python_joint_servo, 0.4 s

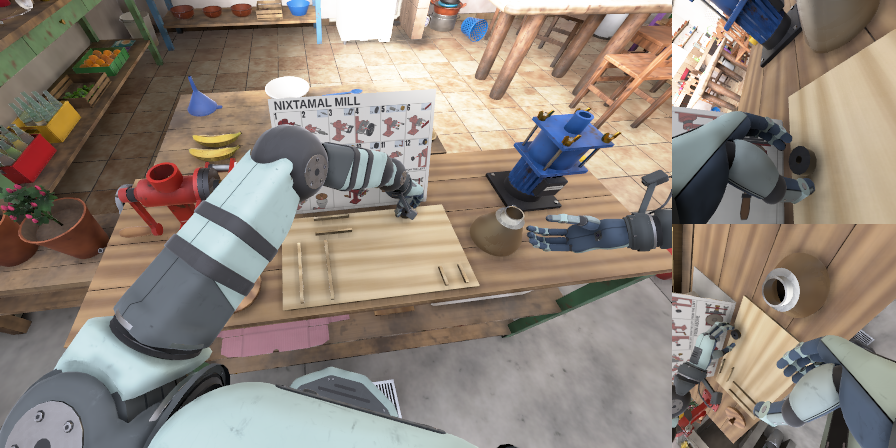R joints 133 59 15 81 -1 -67 58, 495 -302 190, 0 100 0, 19 0 -98, 44, tips 12 11 105, 18 68 105, 3 68 105, -10 68 102. L joints 110 -15 21 64 2 -12 -24, 606 -62 38, 1 1 -100, -77 64 0, 46, tips 12 -10 104, 20 -68 105, 6 -69 106, -8 -34 56. Torso joints 684. Base. Camera 113 27 609, 57 12 -81, 23 -97 1
right.servo_j([2.326, 1.022, 0.260, 1.413, -0.025, -1.176, 1.008])
right.gripper.move(0.044)
right.move_thumb(0.012, 0.011, 0.105)
right.move_index(0.018, 0.068, 0.105)
right.move_middle(0.003, 0.068, 0.105)
right.move_ring(-0.010, 0.068, 0.102)
left.servo_j([1.922, -0.267, 0.365, 1.117, 0.032, -0.201, -0.417])
left.gripper.move(0.046)
left.move_thumb(0.012, -0.010, 0.104)
left.move_index(0.020, -0.068, 0.105)
left.move_middle(0.006, -0.069, 0.106)
left.move_ring(-0.008, -0.034, 0.056)
torso.move(0.684)
base.move(0.000, 0.000, 0.000)

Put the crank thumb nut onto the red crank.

right.move_thumb(0.013, 0.011, 0.105)
right.move_index(0.017, 0.068, 0.105)
left.servo_j([1.890, -0.272, 0.354, 1.104, 0.030, -0.182, -0.421])
left.move_thumb(0.013, -0.011, 0.104)
left.move_ring(-0.008, -0.034, 0.055)
